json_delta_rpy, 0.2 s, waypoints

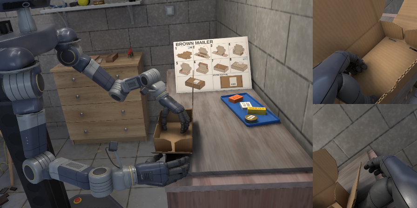R 544 -285 884, 55 81 -20, 83 -53 16, 88, tips 14 -5 124, 21 98 125, 4 98 125, -13 98 122, -27 97 106. L 549 -47 857, -5 -20 -98, -91 42 -4, 63, tips 15 -8 124, 21 -86 126, 4 -86 125, -13 -86 122, -28 -88 109. Base. Camera 570 -968 1390, -8 91 -41, 99 5 -9

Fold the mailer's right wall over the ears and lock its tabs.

{"right": {"position": {"x": 21.8, "y": 16.7, "z": 2.8}, "rotation": {"roll": -0.1, "pitch": 5.5, "yaw": 12.0}, "grip": 0.89, "thumb": {"thumb_x": 2.9, "thumb_y": 2.9, "thumb_z": 0.7}, "index": {"index_x": -0.1, "index_y": 0.0, "index_z": 0.0}, "middle": {"middle_x": 0.0, "middle_y": 0.2, "middle_z": 0.0}, "ring": {"ring_x": 0.0, "ring_y": 0.2, "ring_z": 0.0}, "little": {"little_x": -0.5, "little_y": 2.1, "little_z": -1.1}}, "left": {"position": {"x": -1.9, "y": 0.1, "z": -23.3}, "rotation": {"roll": 0.1, "pitch": 0.4, "yaw": -0.3}, "grip": 0.50, "thumb": {"thumb_x": -6.7, "thumb_y": -11.0, "thumb_z": -0.3}, "index": {"index_x": 0.4, "index_y": 0.0, "index_z": -0.1}, "middle": {"middle_x": 0.2, "middle_y": 4.8, "middle_z": 0.7}, "ring": {"ring_x": 0.6, "ring_y": -0.1, "ring_z": 0.2}, "little": {"little_x": 0.2, "little_y": 0.6, "little_z": -0.1}}}
